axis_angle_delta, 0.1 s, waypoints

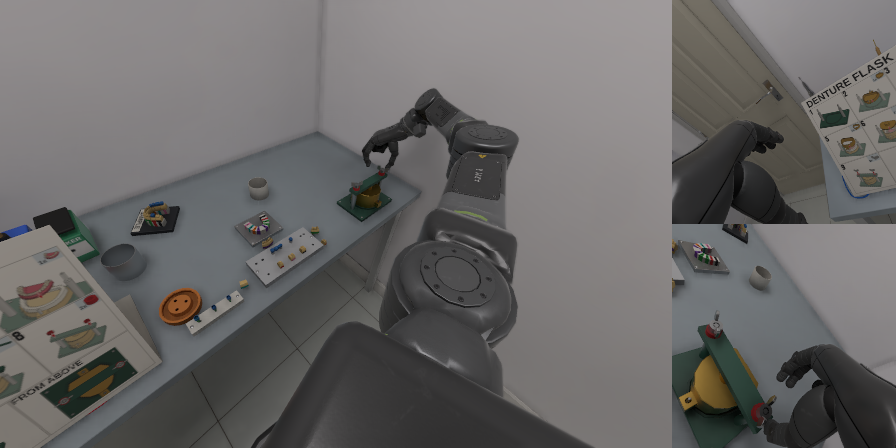R 289 -777 877, 0 0 -100, 97 23 0, 47, tips 15 16 124, 24 78 125, 7 78 125, -10 40 66, -22 39 59. L 396 361 1065, 34 0 -94, -94 0 -34, 96, tips 15 12 123, 21 -106 124, 4 -106 125, -13 -107 122, -28 -104 102. Base. Head -60 43. Camera 82 -73 1317, 30 -63 -72, -86 -50 9

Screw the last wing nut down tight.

right position: -0.6 0.6 -0.1; rotation: 0.40 0.78 -0.48 0.3; gripper: 4.7; thumb: 0.0 0.0 0.0; index: 0.0 0.0 0.0; middle: 0.0 0.0 0.0; ring: 0.0 0.0 -0.1; little: 0.0 0.0 0.0
left position: 0.0 0.0 0.0; rotation: -0.79 0.58 -0.22 0.6
base: 0.0 0.0 0.0
